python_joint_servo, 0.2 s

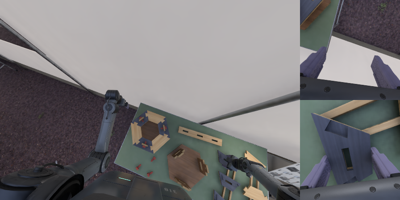R joints 16 61 -88 48 -19 6 21, 159 -667 803, -4 -11 -99, -90 44 -2, 81. L joints -3 1 4 104 6 -101 -10, 410 284 1011, 0 0 -100, 0 100 0, 94. Torso joints 681. Base. Camera 214 11 1788, 35 7 -93, 19 -98 0
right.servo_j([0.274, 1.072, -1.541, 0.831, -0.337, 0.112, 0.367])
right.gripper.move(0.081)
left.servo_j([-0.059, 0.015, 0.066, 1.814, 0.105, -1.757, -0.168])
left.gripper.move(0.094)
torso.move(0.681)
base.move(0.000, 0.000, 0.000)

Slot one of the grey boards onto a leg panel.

right.servo_j([0.313, 1.133, -1.595, 0.930, -0.329, 0.086, 0.404])
right.gripper.move(0.068)
left.servo_j([-0.059, 0.015, 0.066, 1.812, 0.105, -1.755, -0.168])
